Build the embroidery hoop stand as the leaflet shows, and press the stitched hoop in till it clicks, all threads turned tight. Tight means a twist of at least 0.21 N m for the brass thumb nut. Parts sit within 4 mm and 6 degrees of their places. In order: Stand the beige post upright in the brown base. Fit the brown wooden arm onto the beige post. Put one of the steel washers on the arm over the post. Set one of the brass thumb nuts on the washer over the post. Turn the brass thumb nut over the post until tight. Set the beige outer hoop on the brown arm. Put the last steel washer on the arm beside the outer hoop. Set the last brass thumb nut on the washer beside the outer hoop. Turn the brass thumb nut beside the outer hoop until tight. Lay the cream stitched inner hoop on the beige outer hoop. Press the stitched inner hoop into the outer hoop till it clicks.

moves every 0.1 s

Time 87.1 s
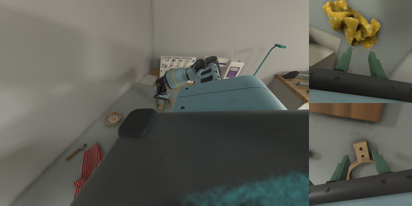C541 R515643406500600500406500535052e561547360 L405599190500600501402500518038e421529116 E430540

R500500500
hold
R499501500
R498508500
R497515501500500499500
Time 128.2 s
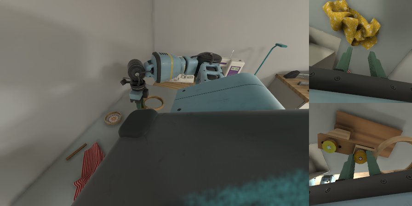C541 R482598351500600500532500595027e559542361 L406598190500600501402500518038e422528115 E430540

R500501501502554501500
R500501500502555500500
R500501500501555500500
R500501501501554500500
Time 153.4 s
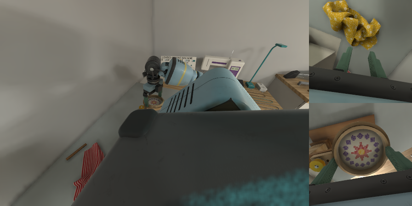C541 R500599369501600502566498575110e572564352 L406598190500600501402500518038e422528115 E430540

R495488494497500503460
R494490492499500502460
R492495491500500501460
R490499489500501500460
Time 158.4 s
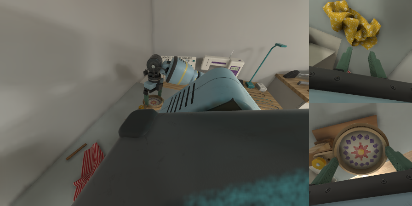C540 R500598371496600498565504576109e573565352 L406598190500600501402500518038e422528116 E430540

R499514499
R498501502500500500500 L498500502
hold
hold
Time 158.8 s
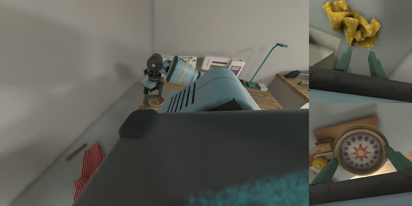C541 R500598371497600498565504575110e573565352 L406597190500600501402500518038e422528115 E430540

L501500500
hold
R500503500500500500460
R499499496500500499460
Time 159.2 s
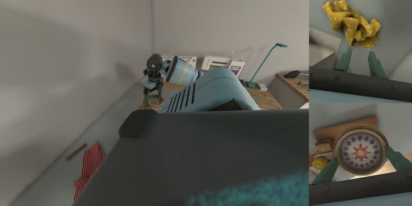C541 R500598371497600498566504575101e573564352 L406598190500600501402500518038e422528115 E430540

R497494492501500498460
R492494488501500498460
R488496485501500499460
R487499483500500500462
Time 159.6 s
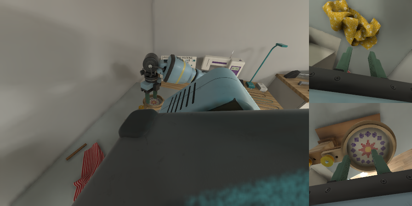C541 R496596365499600500566501576043e570562354 L406598190500600501402500518038e422528115 E430540

R487500484
R488502486
R489503488
R493503492
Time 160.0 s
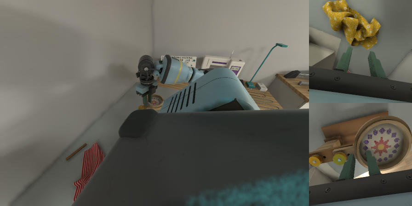C541 R491596359499600499566501576026e567559356 L406598190500600501402500518038e422528115 E430540

hold
L500500500
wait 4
R501500501
hold
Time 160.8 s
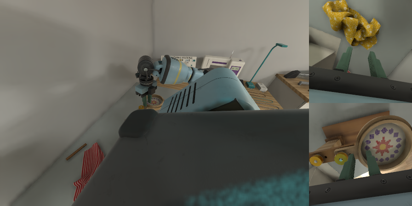C541 R491597359499600499566502575026e567559356 L406598190500600501402500518038e422528115 E430540

hold
hold
R499505499
R499509499500501500474
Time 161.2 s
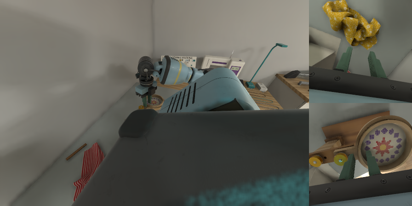C541 R491598359499600499566502575026e567559356 L406598190500600501402500518038e422528115 E430540

hold
R500502500
hold
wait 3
R499499500
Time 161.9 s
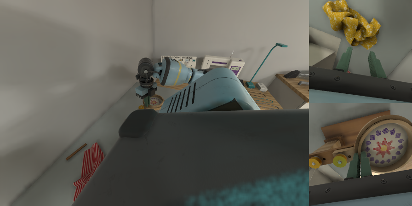C541 R491599359499600499566502575004e567559356 L406598190500600501402500518038e422528115 E430540

R499498500
R500497500
hold
hold
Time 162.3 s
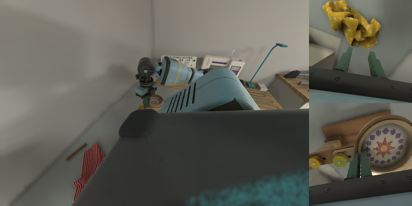C541 R491598359499600499566502575004e567559356 L406598190500600501402500518038e422528115 E430540

hold
R500501501
R500503501501500500526
hold
hold
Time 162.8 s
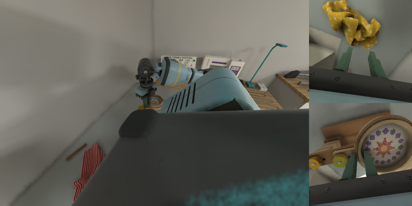C541 R491599359499600500566501575025e567559356 L406598190500600501402500518038e422528115 E430540

hold
R500498500500500500520
R500486500
R500473499500500500526
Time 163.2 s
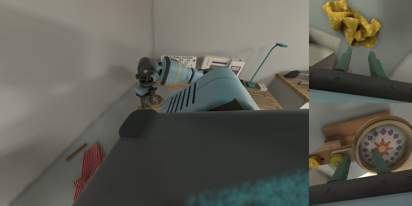C541 R491597359499600500566501575050e567559356 L406598190500600501402500518038e422528115 E430540

R501469495
R502471490
R504479481
R506486472
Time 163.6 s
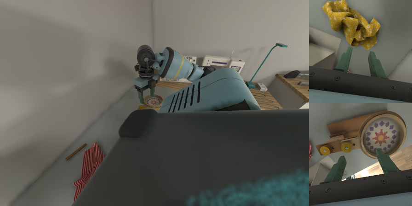C541 R492585354498600500566501575070e565557358 L406598190500600501402500518038e422528115 E430540

R509490463
R510491459e499495500
R509493463
R506496472
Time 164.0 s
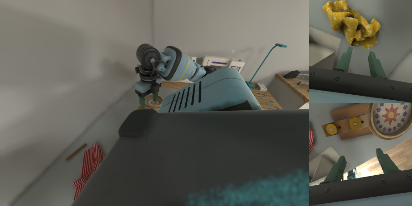C541 R495581339498600500566501575070e564557358 L406598190500600501402500518038e422528115 E430540

R503498485
hold
hold
hold
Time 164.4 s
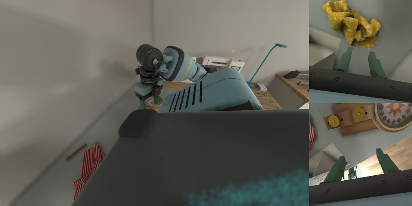C541 R496581335498600500566501575070e563556358 L406598190500600501402500518038e422528115 E430540

hold
hold
hold
hold
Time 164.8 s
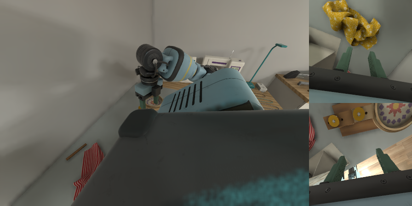C541 R496581335499600499566501575070e563556358 L406598190500600501402500518038e422528115 E430540

hold
hold
hold
hold
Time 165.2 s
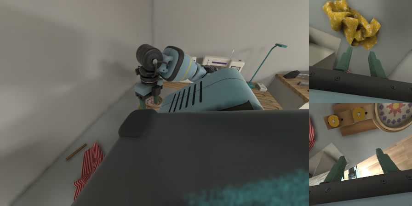C541 R496581335499600499566501575070e563556358 L406598190500600501402500518038e422528115 E430540

done
